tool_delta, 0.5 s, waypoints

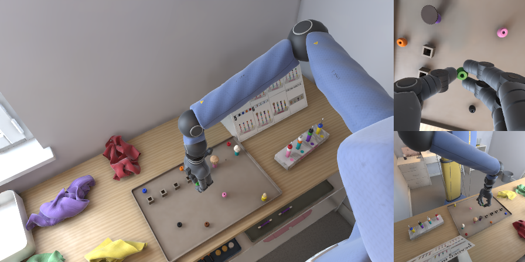R -68 1154 641, -3 100 2, 70 4 -71, 7, tips 0 -15 176, 15 15 178, -15 15 178. Base. Camera 1258, -5 79 61, 100 6 0

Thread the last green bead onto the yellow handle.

R617537479499500511493t500504499i500497499m500497499 B500500500
